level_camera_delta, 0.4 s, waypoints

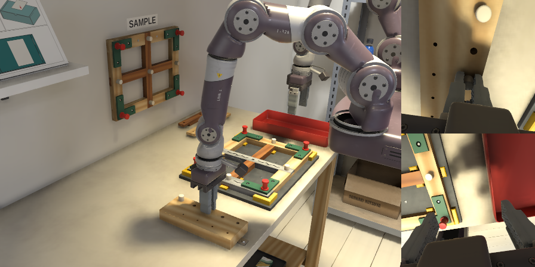R 357 500 1384, 0 100 0, 56 0 83, 94. L 30 614 913, 1 100 0, 57 0 82, 14. Base. Camera 647, 1 40 91, 100 -2 0

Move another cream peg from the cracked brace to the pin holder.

R500500500 L500500500500499501516 B500500500
